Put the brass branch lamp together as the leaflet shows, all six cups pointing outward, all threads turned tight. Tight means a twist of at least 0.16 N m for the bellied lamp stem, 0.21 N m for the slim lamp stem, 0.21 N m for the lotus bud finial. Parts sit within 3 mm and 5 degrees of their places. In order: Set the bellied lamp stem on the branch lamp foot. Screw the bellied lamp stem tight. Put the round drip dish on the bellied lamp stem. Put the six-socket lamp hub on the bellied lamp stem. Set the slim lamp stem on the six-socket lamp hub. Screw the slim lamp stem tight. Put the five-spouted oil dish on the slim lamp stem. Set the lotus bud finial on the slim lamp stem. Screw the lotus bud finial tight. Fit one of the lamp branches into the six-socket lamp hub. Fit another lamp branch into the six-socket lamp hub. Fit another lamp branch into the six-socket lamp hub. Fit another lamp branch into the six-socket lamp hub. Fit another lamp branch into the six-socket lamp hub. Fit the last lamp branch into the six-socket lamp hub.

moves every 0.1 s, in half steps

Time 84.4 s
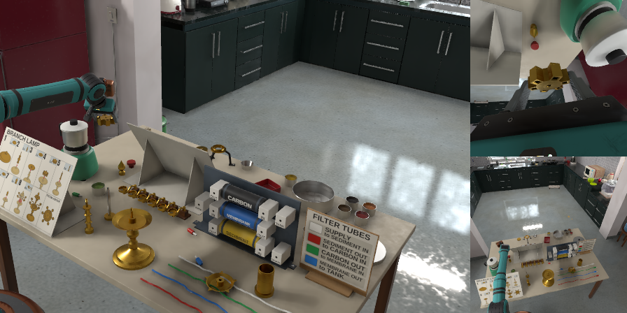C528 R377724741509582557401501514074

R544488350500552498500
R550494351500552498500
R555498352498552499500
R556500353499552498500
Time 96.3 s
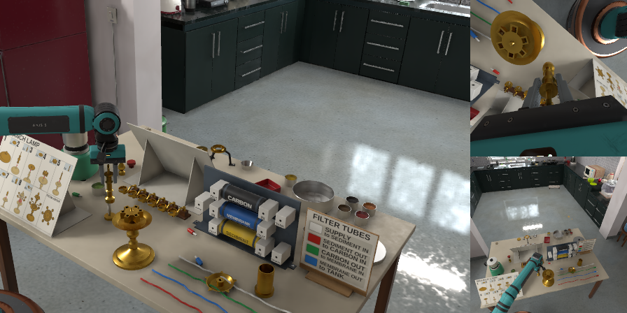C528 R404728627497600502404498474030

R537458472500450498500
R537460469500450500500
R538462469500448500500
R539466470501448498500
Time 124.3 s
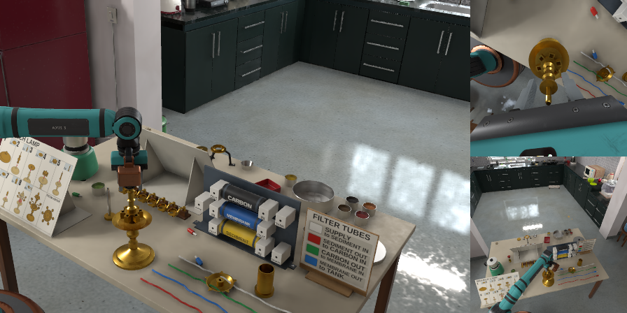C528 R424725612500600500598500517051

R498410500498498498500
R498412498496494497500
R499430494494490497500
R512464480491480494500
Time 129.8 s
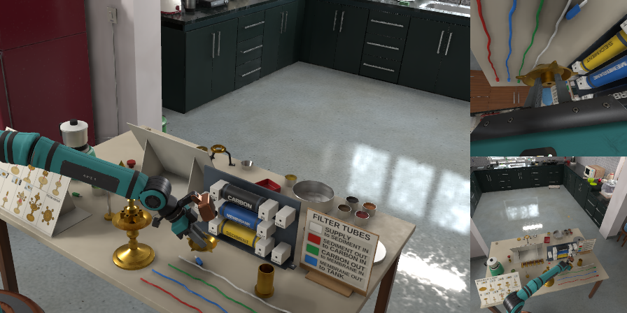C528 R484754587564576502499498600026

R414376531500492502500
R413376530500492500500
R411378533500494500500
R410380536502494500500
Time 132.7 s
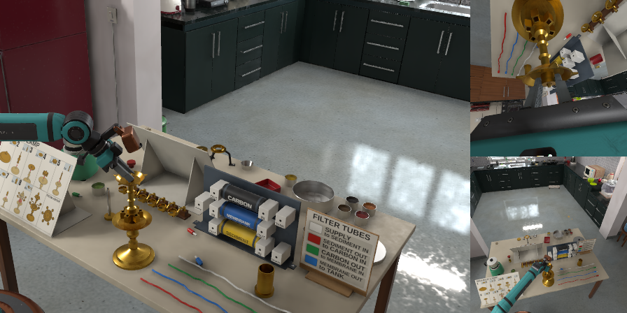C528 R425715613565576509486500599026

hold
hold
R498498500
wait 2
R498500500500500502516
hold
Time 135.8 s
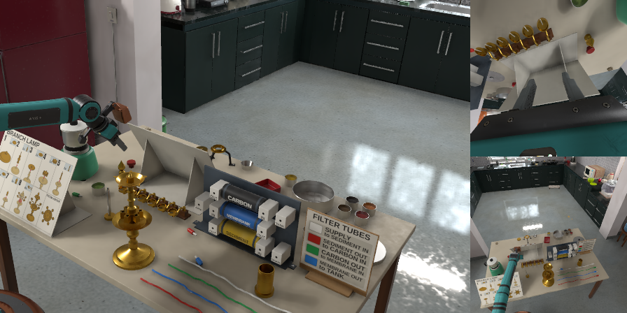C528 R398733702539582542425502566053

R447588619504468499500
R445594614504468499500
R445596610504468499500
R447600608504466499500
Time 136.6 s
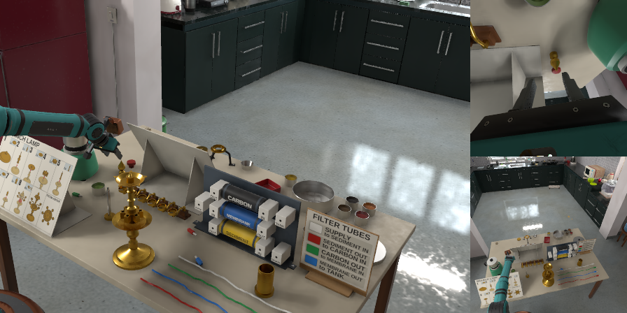C528 R384763738522581555407501535053

R501580575503480501500
R507566552
R506546534
R503526518
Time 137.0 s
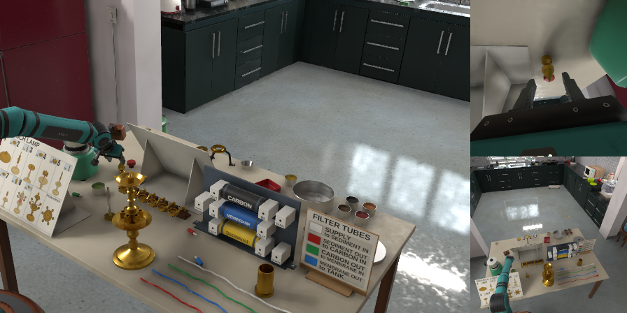C528 R384775748517580557404501527053

hold
hold
hold
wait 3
R501496498
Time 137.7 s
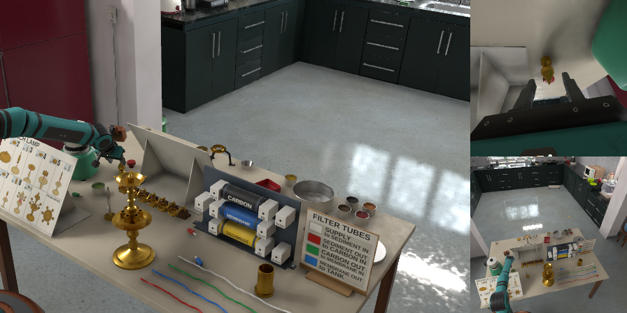C528 R384777749517580557404500527053

hold
hold
R501498496
hold
hold
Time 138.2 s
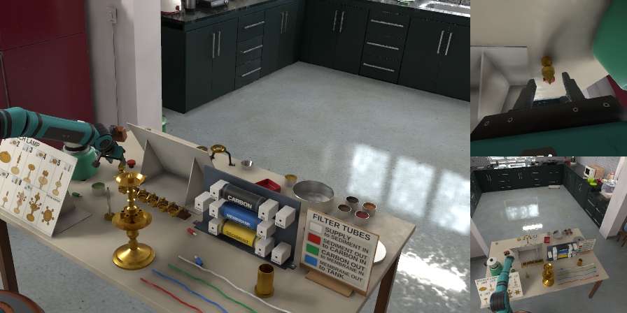C528 R385777749517580557404500527053

hold
R502506506
R503516512
R506528521
R507534525
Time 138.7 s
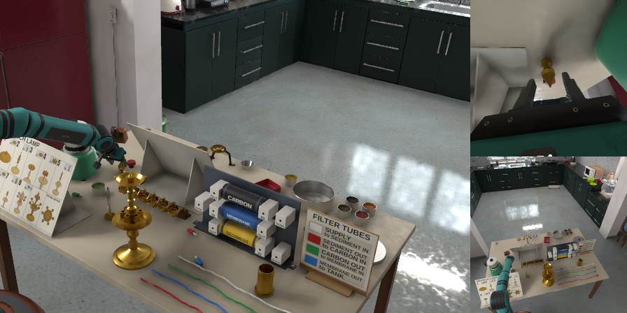C528 R385780751516580557404500527053

R508538529
R508540529
R508538527
R508532521
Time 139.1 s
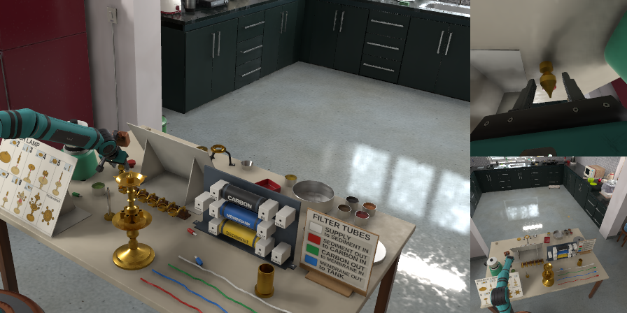C528 R387786756516580557404500527053

R506520513
R504508505500500500500
hold
R499498498500500500460
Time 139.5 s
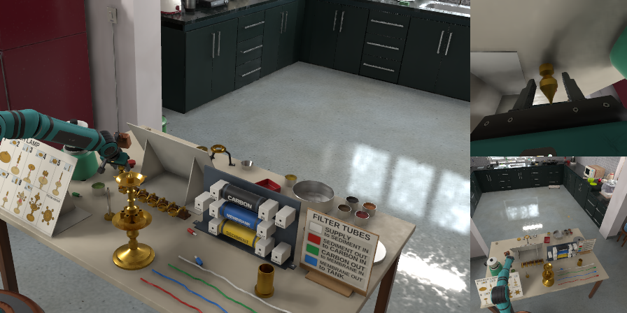C528 R387789757516580557404500527053

R499498498500500500460
R499498498500500500460
R499498498500500500490
R499498498500500500490
R499498498500500500490
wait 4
R499482496500502500500
R497468490498504501500
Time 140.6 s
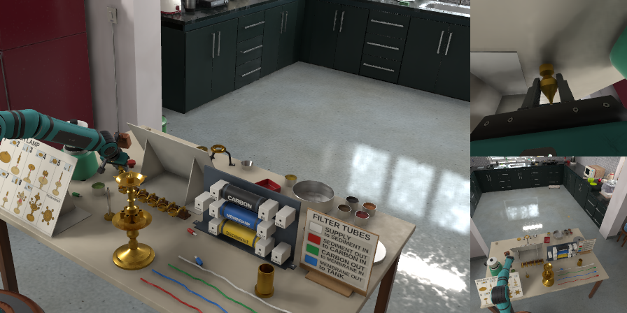C528 R387789757516580557404500527031

R493450462494510502500
R490438430490516503500
R492430398489520503500
R498424379489520504500
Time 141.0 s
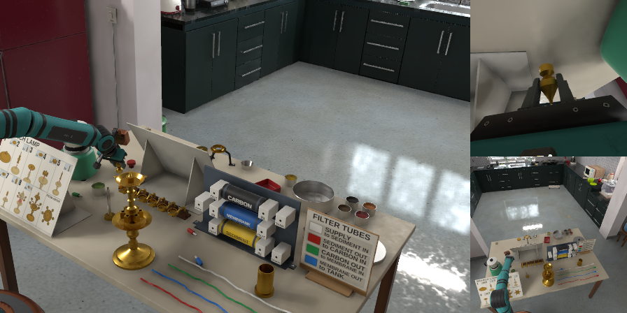C528 R386780749519583553406500534031

R510420373491520503500
R519414372493520503500
R529408379494520502500
R536404385495520502500
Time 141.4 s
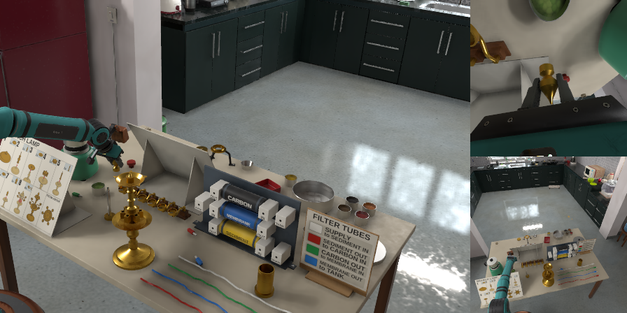C528 R388768730523585547410500544031

R544398389496518502500
R549396395496518502500
R550396397497518502500
R552396398498518501500
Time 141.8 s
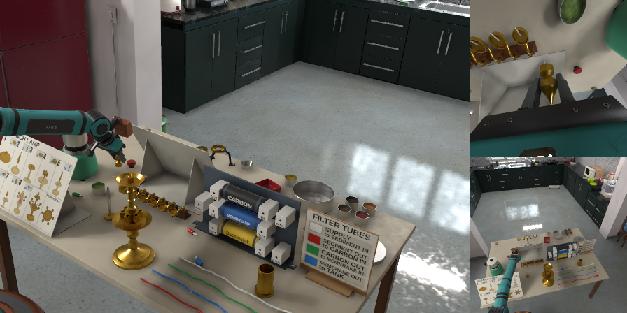C528 R396752713526586543415499553031

R551398393497518499500
R549400389499516498500
R544406385499516498500
R542410381500518497500
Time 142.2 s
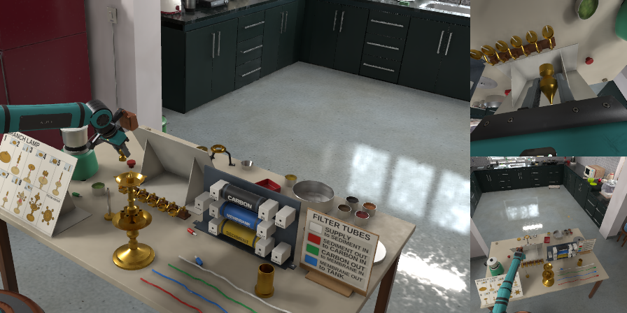C528 R404737696530587540420500560031

R537414377502518496500
R536416375502518496500
R534418372503518495500
R534420372502518496500
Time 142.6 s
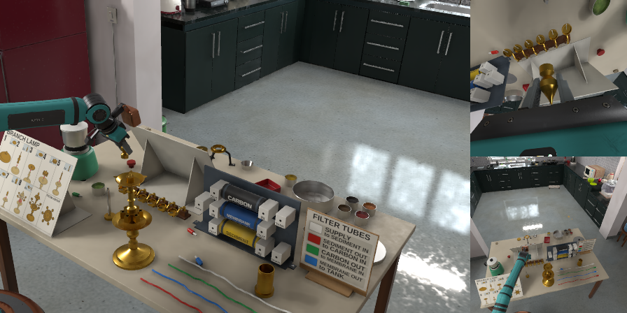C528 R410724677535586538426500567031

R533422370502518496500
R533422370501516496500
R533424370503516494500
R535426367504518496500
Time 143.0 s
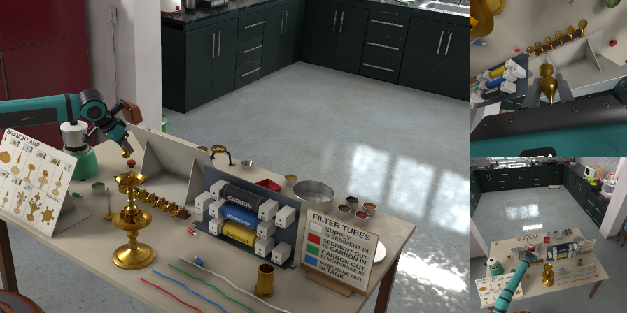C528 R415712656540584536433500574031

R533428365504518496500
R534434363504520495500
R535444360502520494500
R535456360502520494500
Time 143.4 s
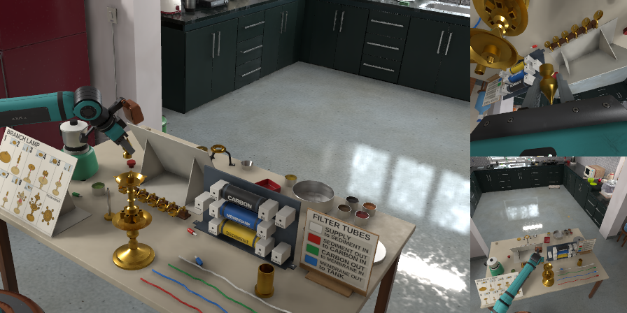C528 R421702635545582534441500580031

R534472366502522494500
R529488381503522495500
R521510416502518497500
R511522451501512498500
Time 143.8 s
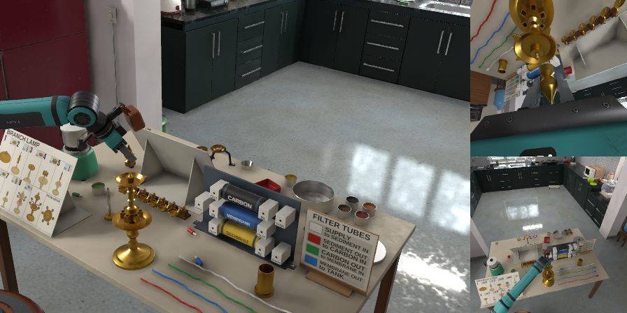C528 R426700616551581530450499587031

R505522480
R499512493499504497500
hold
hold
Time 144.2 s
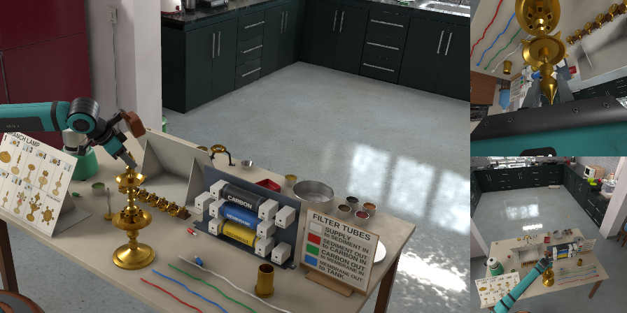C528 R426703613552580528453500588031

R498496499500500500500
hold
hold
hold
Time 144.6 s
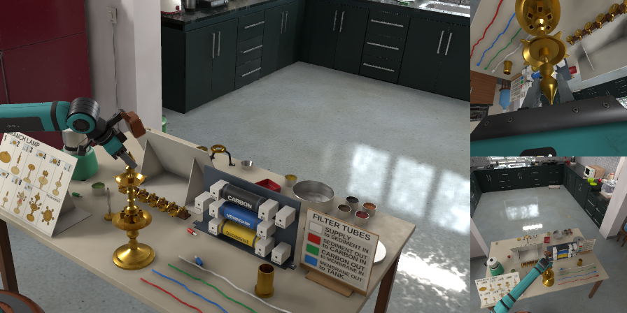C528 R426703613552580528453500588031

hold
hold
R495498502
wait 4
R496502498
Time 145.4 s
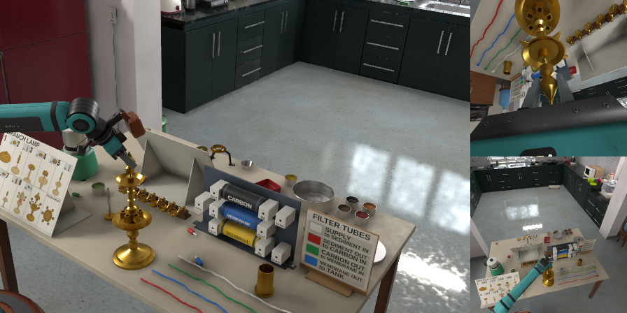C528 R426703614552580528453500588031

R496506498
R498510499
R498512499
R497514501
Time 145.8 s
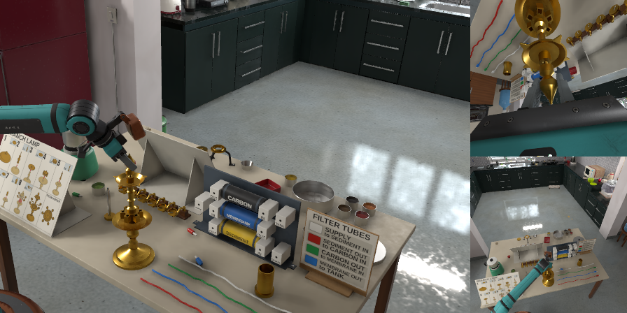C528 R426705614552580528453500588031

R496514500
R496510500
hold
hold
